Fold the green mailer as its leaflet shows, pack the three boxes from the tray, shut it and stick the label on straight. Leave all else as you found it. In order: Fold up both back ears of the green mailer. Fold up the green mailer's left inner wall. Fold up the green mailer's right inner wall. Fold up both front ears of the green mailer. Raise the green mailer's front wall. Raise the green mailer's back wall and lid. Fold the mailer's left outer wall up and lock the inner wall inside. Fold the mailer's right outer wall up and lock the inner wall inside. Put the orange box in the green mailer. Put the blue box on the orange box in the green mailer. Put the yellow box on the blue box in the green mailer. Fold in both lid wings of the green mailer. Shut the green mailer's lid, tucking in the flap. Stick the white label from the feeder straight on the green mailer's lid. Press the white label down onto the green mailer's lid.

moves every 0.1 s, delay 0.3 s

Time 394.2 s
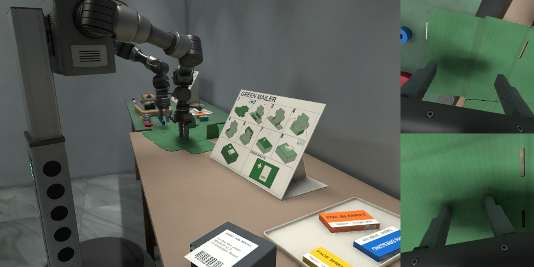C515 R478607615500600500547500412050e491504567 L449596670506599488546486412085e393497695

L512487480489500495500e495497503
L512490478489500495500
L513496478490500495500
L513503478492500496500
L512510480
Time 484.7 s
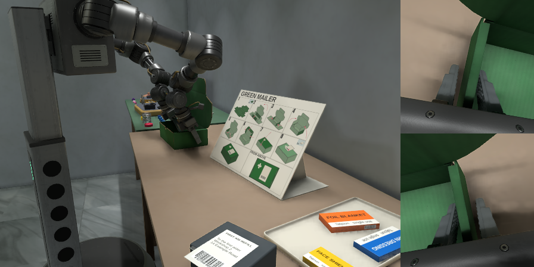C515 R496603582540591515537499407027e508505537 L472603637540590516537500407026e419504672

R488471495497501509500 L493470497497500509500
R487471496496501509500 L492471496496500510500e507474501
R487473496495500510500 L491474495496501511500e507474500
R487476496495500511500e506473499 L489476495496501512500
R486479495495501513500e505470499 L487479494495500513500
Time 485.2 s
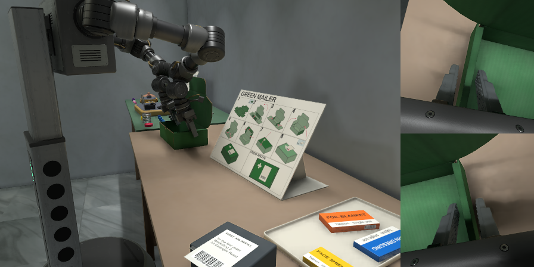C515 R491591580528595511536500407027e511496537 L469591635529595511537499407026e421494674

R485482495494500513474 L486482494495499513474
R490492497493500507500 L491492496500499510500
R497502499492501501500 L497502499506499506500
R500509500493501498500 L500509500507500503500
R500512500495500498500 L501512500505500502500
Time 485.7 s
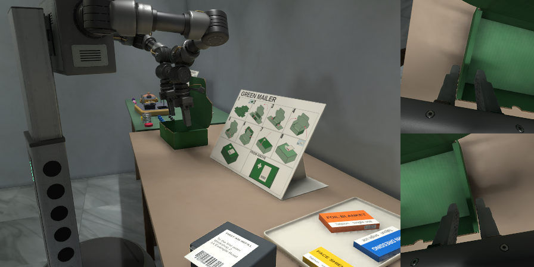C515 R484581578510600501536498407018e513484537 L462581633509599505537501407009e424485672

R500513500497500499500 L500513500503500501500
R500512500498500499500 L499512500503500501500
R499512500498500499500 L500512500
R500511500 L501511500
R501511500 L500511500
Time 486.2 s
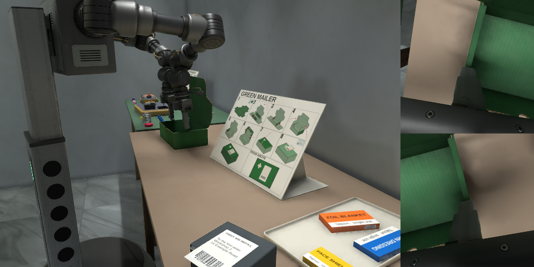C515 R484587578512599493535489407000e510488544 L462587633505599514537511408000e429488665

R501515499 L499515500
R501515499 L499516501
R501514499
hold
hold
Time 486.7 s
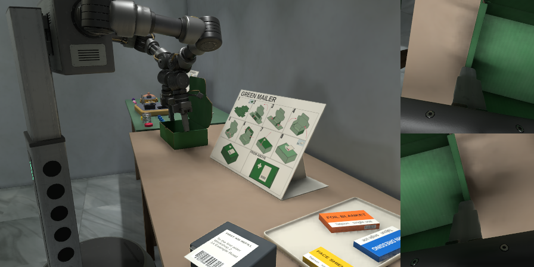C515 R484589578513599492535487407000e509490545 L463589632505599515537512408000e429490664

hold
R501501499 L499502501
R501487499502500501529e504482497 L499488501498500500525
R502472499506499503500e510472484 L500474502494500498500
R497464495508496504537e514470473 L495467501491500496537
R490469483501489505500 L481474505492498497500
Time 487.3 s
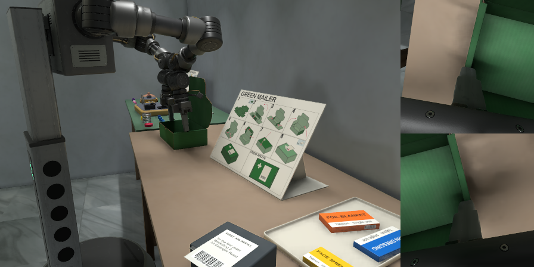C515 R484587578512599492535488407000e510487545 L463587633505599514537511408000e429489665

R485478472492481504530 L469484512494496499525
R485483467486477504500e496472511 L461493518496495501500
R487485466484475504508e492473517 L457497521498494503508
R489485467483475503500e491480519 L455498520499494503500
R491485466483475503507e487476524 L454497518499494502508
